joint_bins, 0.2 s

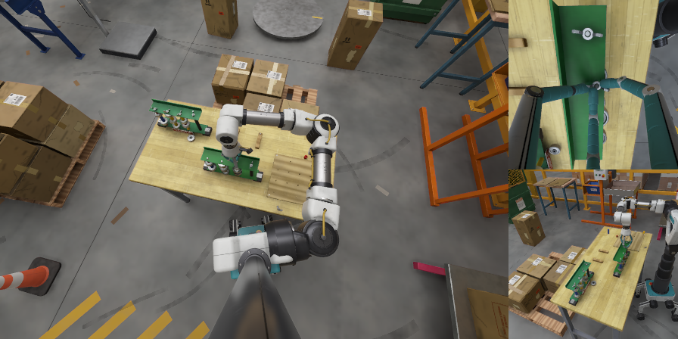R joints 92 22 -84 103 -88 95 132, 426 46 187, 1 1 -100, -63 78 0, 11, tips 0 -12 198, 19 8 200, 3 -2 192. Torso joints 402. Base. Camera 54 -1 1041, 35 -5 -93, -13 -99 0

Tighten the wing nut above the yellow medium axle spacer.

128 123 128 120 127 129 77 17 128 122 130 138 132 131 128 128 128 128 128 128 128
